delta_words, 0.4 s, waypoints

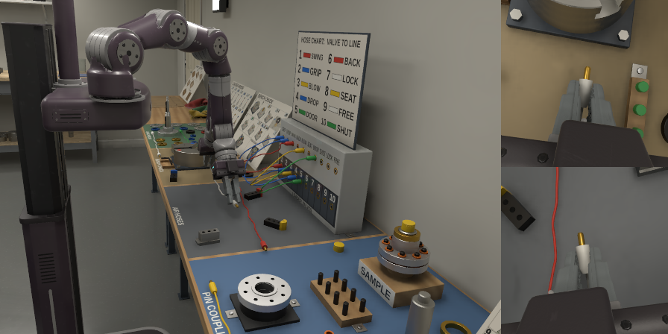R -30 492 1164, 21 82 -53, -93 0 -37, 13. L -143 492 1530, -17 82 54, 95 0 30, 13. Base. Camera 550, 1 31 95, 100 -4 0

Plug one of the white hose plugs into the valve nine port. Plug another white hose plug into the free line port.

R right 15 up 140 near 11 ccw 26 close 13 L right 24 up 141 near 29 cw 23 close 13 B500500500
